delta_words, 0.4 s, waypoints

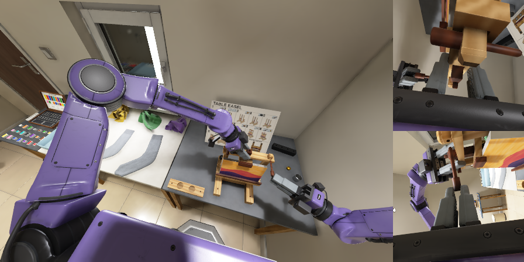R 289 478 173, -76 0 65, 0 100 -1, 10. L 210 482 288, 63 76 -14, 22 -1 97, 31. Base. Camera 788, 0 76 65, 100 0 0

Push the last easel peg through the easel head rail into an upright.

R right 3 down 1 away 13 cw 1 close 9 L down 12 tipleft 1 close 31 B500500500
